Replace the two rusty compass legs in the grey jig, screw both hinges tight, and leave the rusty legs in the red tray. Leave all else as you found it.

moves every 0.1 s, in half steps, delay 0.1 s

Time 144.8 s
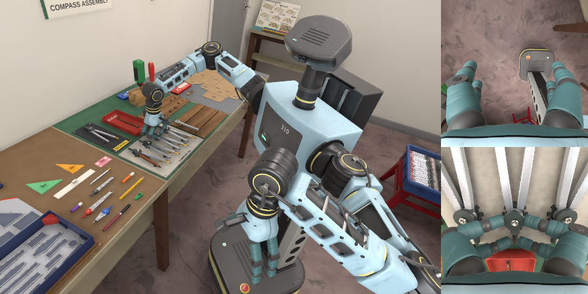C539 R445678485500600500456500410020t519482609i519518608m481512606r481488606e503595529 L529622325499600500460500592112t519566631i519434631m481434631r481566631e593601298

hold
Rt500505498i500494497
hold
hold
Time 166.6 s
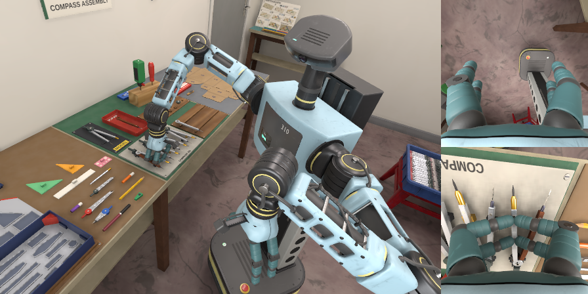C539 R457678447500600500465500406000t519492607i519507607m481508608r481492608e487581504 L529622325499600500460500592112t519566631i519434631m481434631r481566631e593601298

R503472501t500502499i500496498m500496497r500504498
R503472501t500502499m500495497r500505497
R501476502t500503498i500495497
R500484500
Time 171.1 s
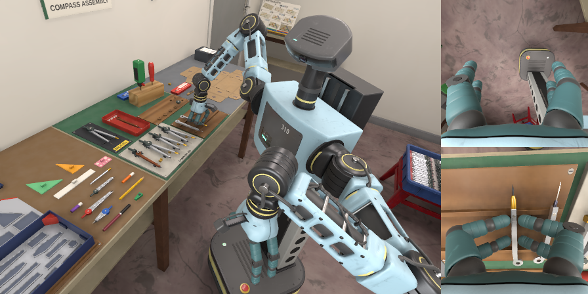C539 R492677518500600500453500412011t519486608i519514608m481513608r481486608e541565531 L529622325499600500460500592112t519566631i519434631m481434631r481566631e592601298

R503494501
R502488499
R497478492500502500500
R491468479
R477466453
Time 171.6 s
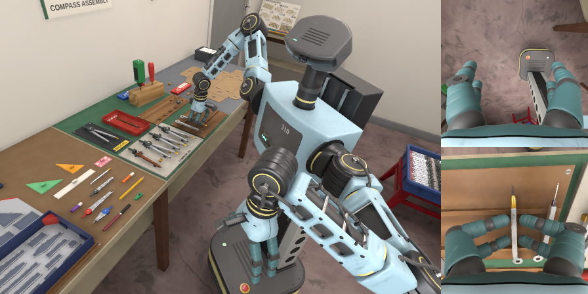C539 R492675517500600500453500412012t519486609i519514609m481514609r481486609e542563530 L529622325499600500460500592112t519566631i519434631m481434631r481566631e592601298

R464468426500502500500
R448478393e437518505
R437486372500504500500e409538511
R427494354498504501500e387566516
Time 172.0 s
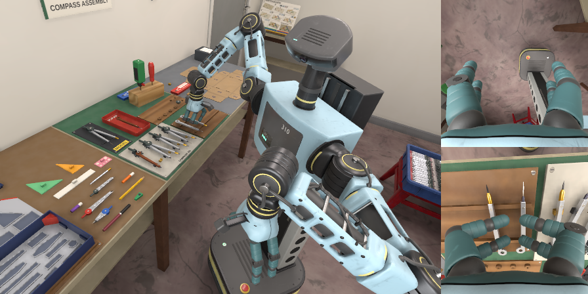C539 R485670504500600501452501412012t519486609i519514609m481514609r481486609e534566531 L529622325499600500460500592112t519566631i519434631m481434631r481566631e592601298

R427498354e383594518
R440500377497504502500
R456500405
R466500425e437608505
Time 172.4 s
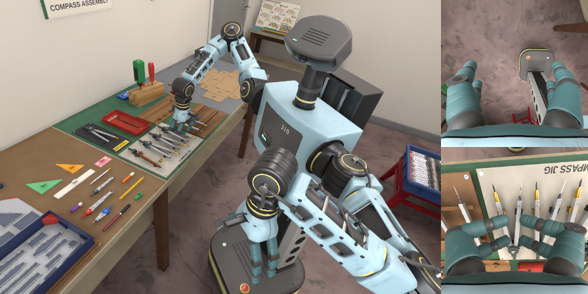C539 R474669481501600501450501413012t519486609i519514609m481514609r481486609e516582533 L528622325499600500460500592112t519566631i519434631m481434631r481566631e592601298

R468498435498502501500e443590496
R462498434499504503500e432524465
R450498411499506503500e410448415
R440500381
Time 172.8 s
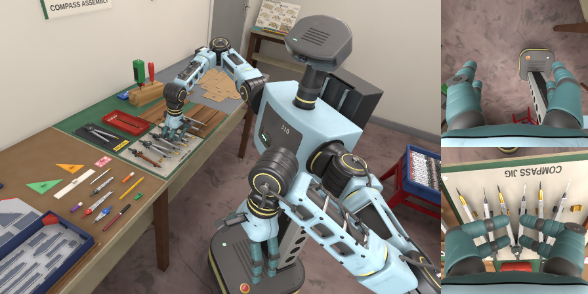C539 R468669471501600501448502414012t519486609i519514609m481514609r481486609e505588528 L529622325499600500460500592112t519566631i519434631m481434631r481566631e592601298

R437502358497502502500
R441502360496502500500
R451506384
R465508416
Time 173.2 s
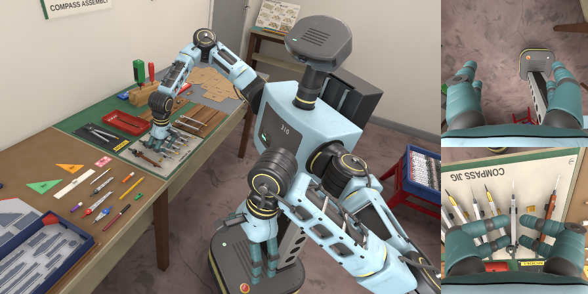C539 R457670449501600502446502416012t519486609i519514609m481514609r481486609e489578505 L529622325499600500460500592112t519566631i519434631m481434631r481566631e592601298

R478510450
R487508475497500502500
hold
hold
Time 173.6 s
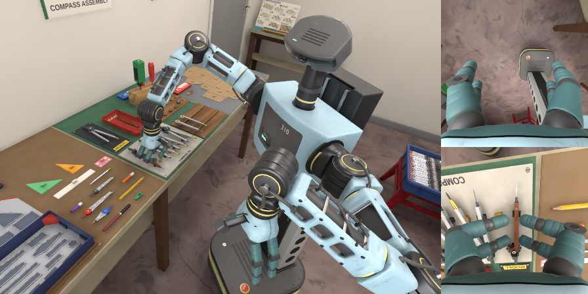C539 R453672440501600501446501416012t519486609i519514609m481514609r481486609e486579498 L529622325499600500460500592112t519566631i519434631m481434631r481566631e593601298

hold
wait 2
R503506501
R503514501
R503522501500498500500
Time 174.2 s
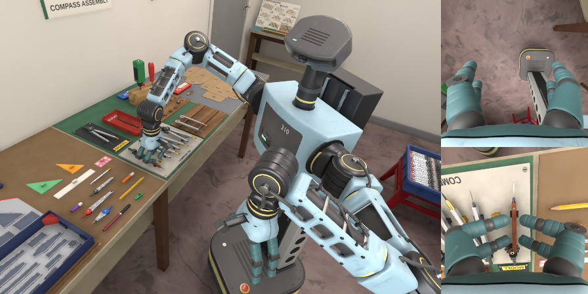C539 R453672440500600500446500416012t519486609i519514609m481514609r481486609e485579498 L529622325499600500460500592112t519566631i519434631m481434631r481566631e593601298

R501524502
R501524502
R501522502
R501516502
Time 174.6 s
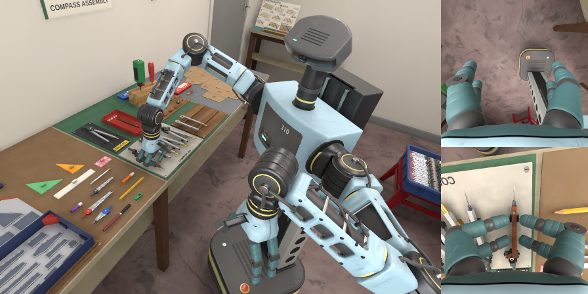C539 R453676440501600500447501415012t519486609i519514609m481514609r481486609e484581497 L529622325499600500460500592112t519566631i519434631m481434631r481566631e593601298

R501512502
hold
R503504501
hold
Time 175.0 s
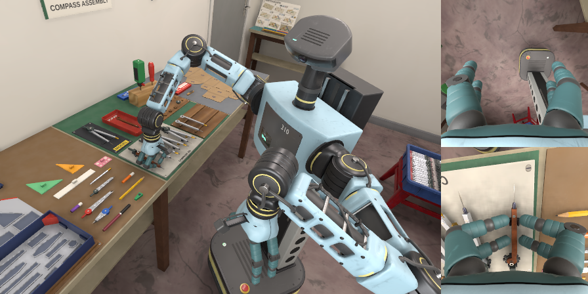C539 R453678440500600500447500415012t519486609i519514609m481514609r481486609e484581496 L529622325499600500460500592112t519566631i519434631m481434631r481566631e593601298

hold
hold
Rt500505500i500495500m500495500r500505500
hold
Rt500505500m500495500r500505500
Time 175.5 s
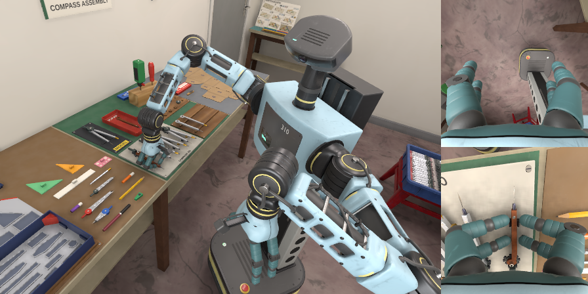C539 R453679440500600500447500415008t519488609i519513609m481512609r481488609e484581496 L529622325499600500460500592112t519566631i519434631m481434631r481566631e593601298

Rt500505500i500495500m500499500
Rt500501500i500499500m500498499r500502499
Rt500501498i500497498m500496497r500504497
R501500502t500501497i500496496m500495496r500505496
Rr500504497
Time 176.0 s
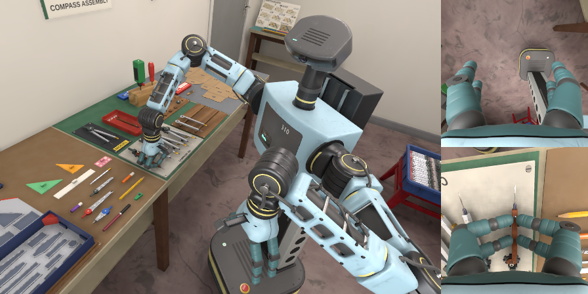C539 R453678440500600500447500415002t519491608i519509609m481509609r481491609e484581496 L529622325499600500460500592112t519566631i519434631m481434631r481566631e593601298

Rt500501499i500497498m500497498
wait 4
R501500502
hold
R501496502
R501494502t500502500i500498499m500497499r500503499
R501488502m500496498r500504498
